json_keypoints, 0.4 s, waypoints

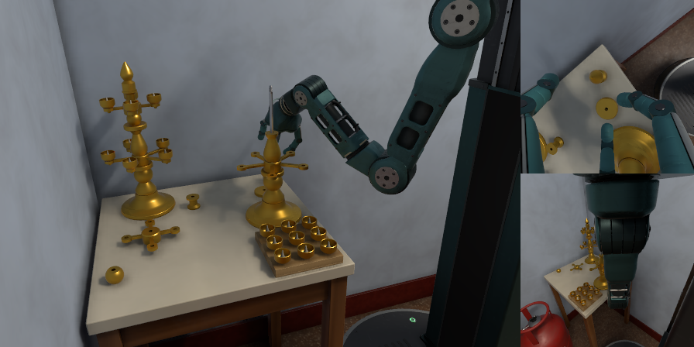R 319 -370 840, 5 -34 -94, -37 87 -33, 77, tips 0 -78 153, 21 12 153, -33 19 153. Base. Camera 663 656 1252, -25 -88 -41, -96 28 -3
{"arm": {"points": [313.8, -329.1, 952.9, 337.0, -412.2, 856.5, 301.6, -328.3, 824.2], "thumb": [0.0, -77.8, 152.6], "index": [20.6, 11.9, 152.8], "middle": [-33.2, 19.2, 152.8]}, "base": [0.0, 0.0, 0.000]}

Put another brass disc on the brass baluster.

{"arm": {"points": [360.3, -354.1, 881.0, 382.8, -404.4, 764.0, 343.3, -316.2, 758.5], "index": [20.6, 12.0, 152.7], "middle": [-33.1, 19.7, 152.8]}}
